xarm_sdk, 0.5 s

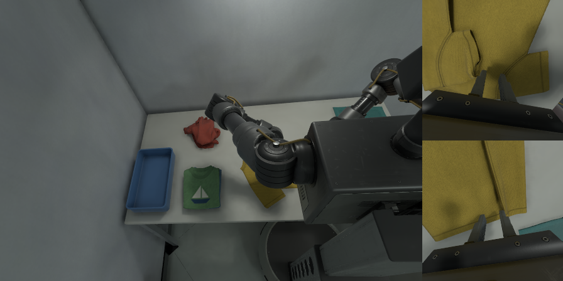R 345 -63 42, 27 0 -96, 96 0 27, 30. L 264 230 39, 7 0 -100, -100 0 -7, 28. Base. Camera -210 346 1074, 55 13 -83, 2 -99 -14
right.set_servo_cartesian([344.9, -63.2, 41.5, 164.5, 0.0, 89.8])
right.set_gripper_position(233)
left.set_servo_cartesian([264.1, 230.0, 38.8, -175.8, -0.1, -90.1])
left.set_gripper_position(217)
base.move(0.0, 0.0, 0.0)

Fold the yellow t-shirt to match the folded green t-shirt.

right.set_servo_cartesian([294.5, -63.5, 68.5, 172.8, 0.1, 89.8])
right.set_gripper_position(281)
left.set_servo_cartesian([230.3, 237.8, 63.3, -182.2, -0.1, -90.1])
left.set_gripper_position(248)
